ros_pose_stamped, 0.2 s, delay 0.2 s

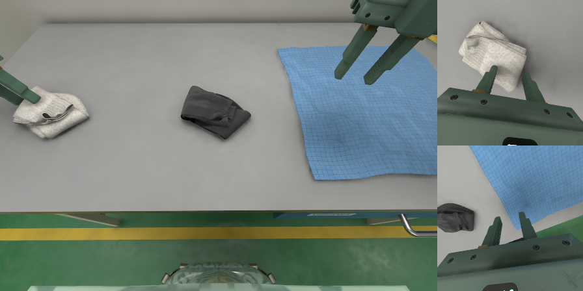R 495 -218 288, 0 2 -100, -26 -97 -2, 36. L 545 435 182, -4 -26 -97, 17 95 -26, 52. Base. Head 0 60. Camera 255 0 474, 50 0 -87, 0 -100 0
right_pose: {position: {x: 0.4954, y: -0.2183, z: 0.2878}, orientation: {x: -0.991, y: 0.130, z: 0.003, w: 0.012}}
right_gripper: {position: 0.0355}
left_pose: {position: {x: 0.5451, y: 0.4352, z: 0.1824}, orientation: {x: -0.086, y: -0.988, z: 0.130, w: 0.007}}
left_gripper: {position: 0.0519}
base: {forward: 0.0000, left: 0.0000, turn_left: 0.000}
head: {pan: -0.001, tilt: 1.048}

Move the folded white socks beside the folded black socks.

right_pose: {position: {x: 0.4954, y: -0.2184, z: 0.2878}, orientation: {x: -0.991, y: 0.130, z: 0.003, w: 0.012}}
left_pose: {position: {x: 0.5438, y: 0.4345, z: 0.1767}, orientation: {x: -0.088, y: -0.987, z: 0.137, w: 0.009}}
head: {pan: -0.001, tilt: 1.046}
